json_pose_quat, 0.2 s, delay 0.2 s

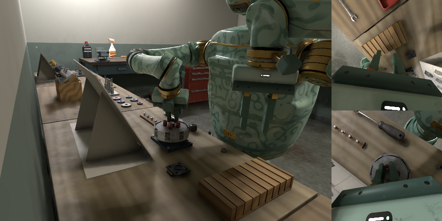R 372 -73 82, -33 -32 -89, -71 71 1, 15. L 385 257 179, 1 0 -100, 71 -70 1, 32. Base. Camera 764 516 342, -50 -81 -31, -86 52 2
{"right": {"position": [0.372, -0.073, 0.082], "rotation": [0.220, 0.372, -0.898, 0.086], "gripper": 0.015}, "left": {"position": [0.385, 0.257, 0.179], "rotation": [0.001, 0.922, 0.387, 0.005], "gripper": 0.032}, "base": [0.000, 0.000, 0.000]}

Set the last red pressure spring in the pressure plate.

{"right": {"rotation": [0.219, 0.373, -0.898, 0.085], "gripper": 0.000}, "left": {"position": [0.386, 0.256, 0.178]}}
